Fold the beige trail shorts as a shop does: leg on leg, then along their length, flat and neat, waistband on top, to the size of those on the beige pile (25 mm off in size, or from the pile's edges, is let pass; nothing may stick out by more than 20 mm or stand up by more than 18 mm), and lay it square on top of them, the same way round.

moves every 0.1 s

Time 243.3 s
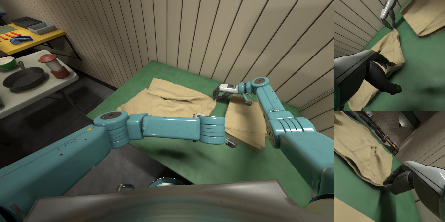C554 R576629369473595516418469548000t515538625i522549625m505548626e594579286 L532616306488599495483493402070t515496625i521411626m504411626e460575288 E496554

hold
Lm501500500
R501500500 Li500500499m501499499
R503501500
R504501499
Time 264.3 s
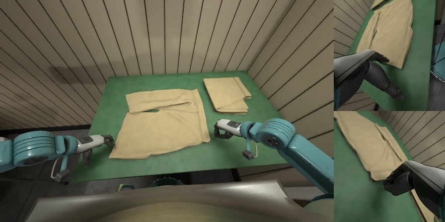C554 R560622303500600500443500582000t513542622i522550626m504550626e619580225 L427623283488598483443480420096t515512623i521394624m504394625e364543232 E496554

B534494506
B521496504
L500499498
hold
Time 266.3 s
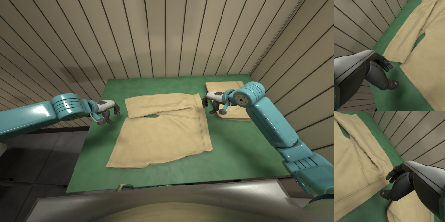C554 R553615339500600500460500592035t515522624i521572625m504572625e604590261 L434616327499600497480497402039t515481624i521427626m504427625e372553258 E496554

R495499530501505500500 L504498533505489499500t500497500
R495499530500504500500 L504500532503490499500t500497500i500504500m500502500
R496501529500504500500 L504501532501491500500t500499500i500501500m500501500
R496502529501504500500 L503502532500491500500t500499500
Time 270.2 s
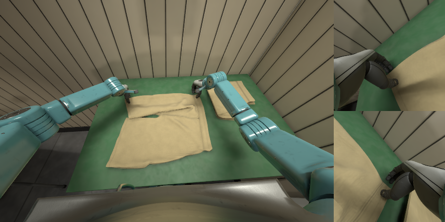C554 R547632380500600500475499597030t515524624i521569625m504569625e577586289 L438632370501600500528500404030t515476624i521432626m504431625e405567287 E496554

Rt500504500i500496500m500495500 Lt500495500i500506500m500505500
Rt500504500i500496500m500495500 Lt500495500i500506500m500505500
Ri500496500m500495500 Lt500495500i500506500m500505500
Rt500504500i500496500m500495500 Lt500495500i500506500m500505500
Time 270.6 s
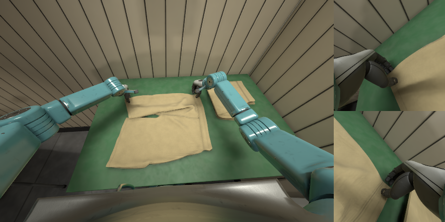C554 R547632380500600500475500597022t515527624i521565625m504563625e577586289 L438632370501600500528500404020t515473625i521439626m504437625e405567287 E496554

Rt500504500i500496500m500495500 Lt500494500i500506500m500505500
Rt500504500i500496500m500494500 Lt500494500i500506500m500505500
Rt500504500i500496500m500494500 Lt500494500i500507500m500505500
Rt500505500i500495500m500494500 Lt501493499i500507499m500505500
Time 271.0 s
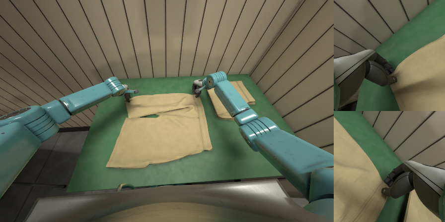C554 R547632380500600500475500597014t515529625i521560625m504557626e577586289 L438632370501600500528500404011t515470625i521444627m504443625e405567287 E496554

Rt500505500i500495500m500494499 Lt501498499i500508499m500505500
R500502501t500506500i500495500m500493499 L499503500i500508498m500506500
Rt500507500i500495500m500493499 Lm500506500
Rt500503499i500495500m500493499 Lt500499500m500506500
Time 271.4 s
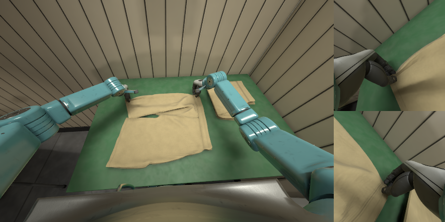C554 R547631381500600501475499597006t515532626i521555626m504551626e577586289 L438632370500600500528500404004t515469624i521452625m504448626e405567287 E496554

Ri500494500 Lt500498500i500501500m500501499
Ri500494499 Lt501486496i499508497m500505497
Ri500494498 Lt502473490i497516492m501509494
R500503500t501515496i499492496m501495497 Lt504466485i497521489m501512494
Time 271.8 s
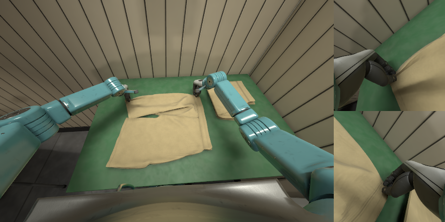C554 R547632381500600501475499597002t515532625i521548625m503548626e577586289 L438632370500600500528500404000t516466624i522453625m504450625e404567287 E496554

Rt503526491i498487494m501491495
Rt504534485i498483491m502488493 L500503500i496520489
Li497521489
Rt504532485i499482490 Lm500512493
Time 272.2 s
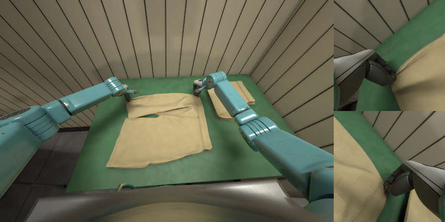C554 R547632381500600501475499597000t514542622i520546624m504543623e577586289 L438632370500600501528500404000t515465624i521453625m505450626e405567287 E496554

Ri499483491 Lt504468485
Rt505525488m501494497 Lt504467485
R500502500
hold
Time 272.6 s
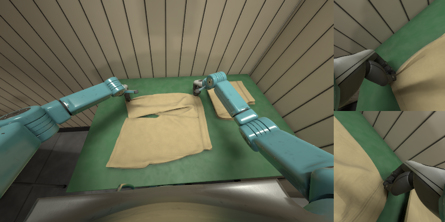C554 R547632381500600501475499597000t515543622i521548625m505543624e577586289 L438632370500600501528500404000t515465624i521453625m505450626e405567287 E496554

hold
R501497499m500493495 L500496499
R502492498 L501490499
R502489497 L501486499m500511494
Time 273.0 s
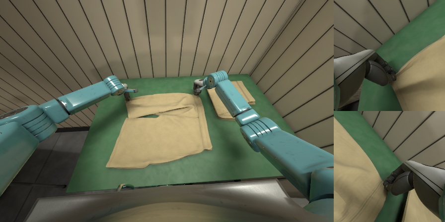C554 R548630380500600501475499597000t514543622i521548625m504542623e578586288 L438629370500600500528500404000t515465624i521453625m505453625e404566286 E496554

R502488496i497480490 L501485498
R501488497m501494496 L501484499
R502488497 L501484500
R502487497t505525488 L501484499
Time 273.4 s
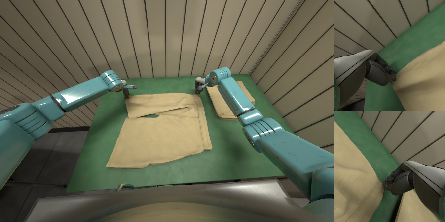C554 R548625378500600501475499597000t515544622i522548625m505543623e580586288 L438623369500600500528500404000t515465624i521453625m505453625e402564286 E496554

R502489497t504521491i497485492m500499497 L501486499
R501493498 L501491499
Rt502515494i498489495m500500499 L500497500
Rt502514493m500499499
Rt501505497i498494497m500501501
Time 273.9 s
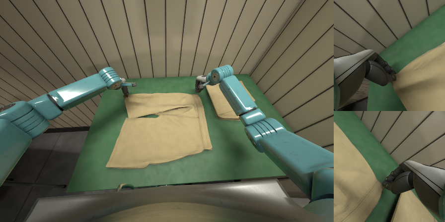C554 R549622378500600501475499597000t515546622i524549625m504546623e581585287 L439620369500600500528500404000t515465624i521453625m505453625e401563287 E496554

Rt500500498i498497498m499503501
R498502501t500493500i499503500m499510502
R497504501499501500500t499480502i501517502m498519503
R496504501499502500500t499472502i500524502m498529503
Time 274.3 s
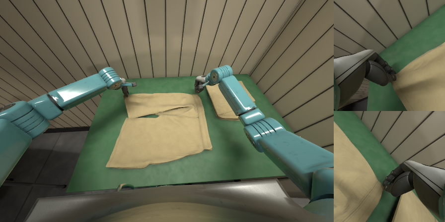C554 R548623378500600500476500597000t514539622i523553625m503554625e580585288 L439620369500600500528500404000t515465624i521453625m505453625e401563287 E496554

R496504501500502500500t500476502i500525502m500518501
R498503500500502500500i499516499m501515499
R499503500t501495500i499508499
R499502500500502500500i499503499
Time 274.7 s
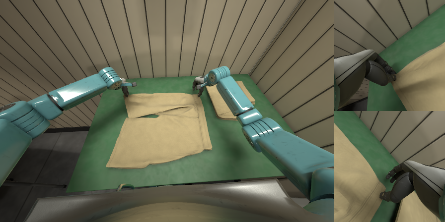C554 R547624378500600500478500598046t514516624i523577626m503576625e579586288 L439620369500600500528500404000t515465624i521453625m505453625e401563287 E496554

Rm501501500
R499501500500501500500i499500499
Rt501501501i499499499
hold
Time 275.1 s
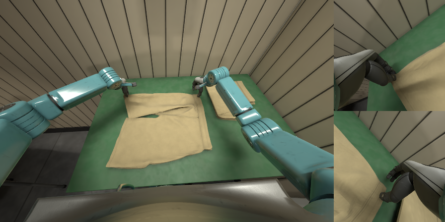C554 R547625378500600500480500598047t515516624i521578625m504578625e578586288 L439620369500600500528500404000t515465624i521453625m505453625e401563287 E496554

hold
R500502500
R500504500
R500508500
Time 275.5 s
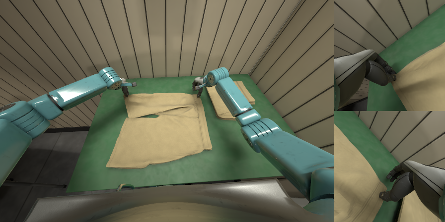C554 R547626378500600500480500598046t515516625i521577625m504578625e578586288 L439620369500600500528500404000t515465624i521453625m505453625e401563287 E496554

R500512500
R500515499
R500516499
R500510500
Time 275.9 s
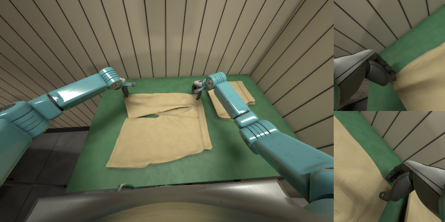C554 R547632378500600500480500598046t515516624i521577625m504578625e577587287 L439620369500600500528500404000t515465624i521453625m505453625e401563287 E496554

hold
R500502500
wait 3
R500502500
R500503500
hold
hold
Rt500501500
hold
R500504499t500503500i500498500m500497500
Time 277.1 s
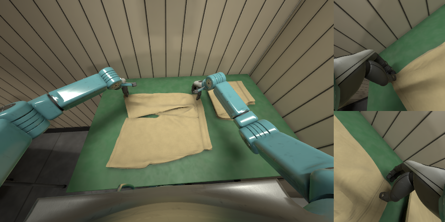C554 R547632378500600499480501598047t515516624i521577625m504577625e577587287 L439620369500600500528500404000t515465624i521453625m505453625e401563287 E496554

Rt500505500i500496500m500495500
Ri500496500m500495500
R501503500t501505500i500496500m500495500
Rt501505500i500496500m500495500
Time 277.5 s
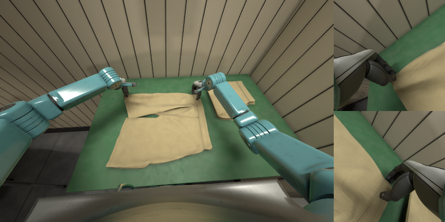C554 R547632378500600499480501598040t515517625i521573625m504571625e577587287 L439620369500600500528500404000t515465624i521453625m505453625e401563287 E496554

Rt501505500i500496500m500495500
Rt501506500i500496500m500495500
Ri500496500m500495500
Rt500506500i500496501m500495500
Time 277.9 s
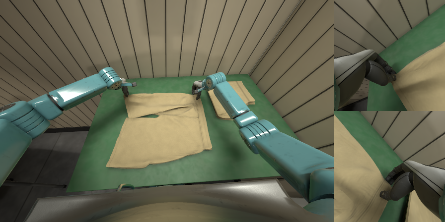C554 R547632378500600499480501598033t515519625i521568625m504566626e577587287 L439620369500600500528500404000t515465624i521453625m505453625e401563287 E496554

Rt500503500i500496501m500494500
Rt500502500i500495500m500494500
Ri500492499m500494499
Ri500492499m500494499
